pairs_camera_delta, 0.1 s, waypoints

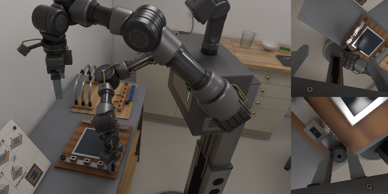R -164 334 1242, -7 81 58, 58 -44 68, 27. L -272 -40 816, -7 81 58, -21 -58 79, 110. Base. Camera 1054, 7 -81 -58

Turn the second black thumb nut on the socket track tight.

R: position x=+0 y=-1 z=+2 rotation rx=-2.9 ry=+33.6 rz=+24.0 grip=-27 | L: position x=+0 y=-1 z=+1 | base forward=+0 left=+0 turn_left=+0.0
